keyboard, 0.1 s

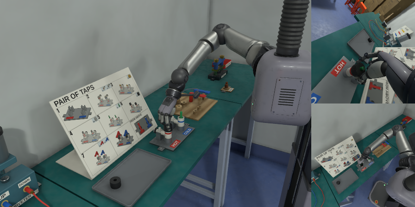R 36 554 944, -1 100 3, -62 2 -79, 11, tips -3 22 105, 29 54 105, 6 38 59, -9 35 53. Base. Camera 639, -1 43 90, 100 3 0

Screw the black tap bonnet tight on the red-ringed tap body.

> x11 thumb 1 -2 0
